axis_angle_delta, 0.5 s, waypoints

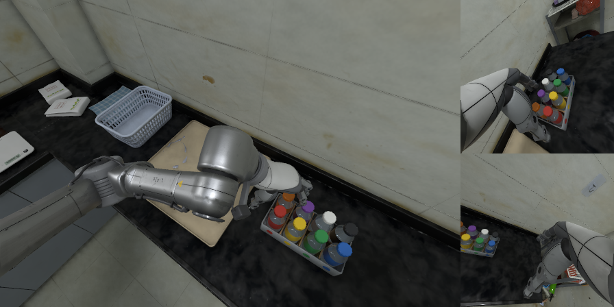R 631 -151 1206, 0 0 -100, 100 0 0, 104, tips 9 -10 133, 25 112 135, 7 113 135, -11 113 131. L 650 175 1004, 1 -3 -100, -91 42 -2, 103, tips 9 8 133, 26 -111 135, 7 -112 135, -11 -43 71. Base. Camera 451 71 1470, 33 50 -80, 81 -58 -3

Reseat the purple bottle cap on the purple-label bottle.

right position: 0.0 0.0 0.0
left position: 5.9 -1.8 -1.3; rotation: 0.32 0.13 0.94 3.3; gripper: 6.7; thumb: 0.3 -1.8 0.1; index: 0.0 1.9 0.0; middle: 0.0 2.0 0.0; ring: 0.0 0.0 0.0
base: 0.0 0.0 0.0
